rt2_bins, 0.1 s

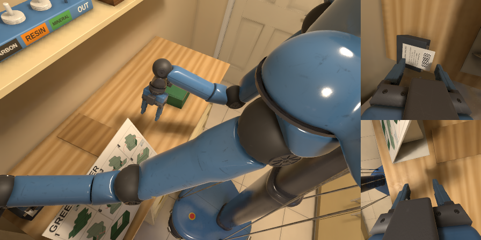R 483 71 174, 1 35 -94, 99 16 7, 60. L 591 583 139, 30 3 -95, -94 -13 -30, 78. Base. Camera 126 458 889, 27 -51 -82, -81 -57 9

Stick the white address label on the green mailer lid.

0 128 128 128 128 128 128 92 128 129 125 128 128 128 43 128 128 128
